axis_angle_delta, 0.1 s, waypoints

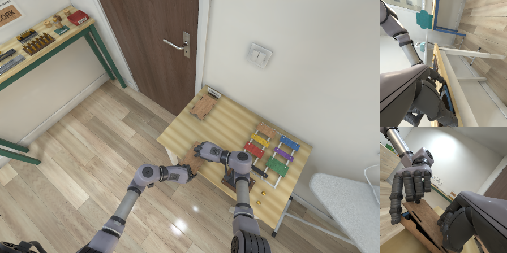R 441 58 35, 4 56 -83, 7 83 56, 0, tips 21 44 80, 20 47 125, 5 43 75, -11 40 66, -27 38 60. L 365 81 13, 67 -21 -71, 22 97 -8, 52, tips 15 -1 126, 25 -92 128, 5 -45 63, -12 -43 55, -28 -40 51. Base. Head 18 65. Camera 218 19 846, 40 13 -91, 31 -95 0

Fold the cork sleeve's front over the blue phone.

right position: 0.0 0.0 0.0; rotation: 0.50 0.54 -0.68 0.6; thumb: 0.0 0.0 0.0; index: 0.0 0.2 0.1; middle: 0.0 0.0 0.1; ring: 0.0 0.0 0.1; little: 0.0 0.0 0.0
left position: 0.2 0.0 0.0; rotation: 0.28 0.96 0.00 11.4; gripper: 3.7; thumb: 0.2 -0.8 0.1; index: -0.1 0.7 0.1; middle: 0.0 0.1 0.0; ring: 0.0 0.0 0.0; little: 0.0 0.1 0.1
base: 0.0 -0.1 0.0
head: -0.8 0.0
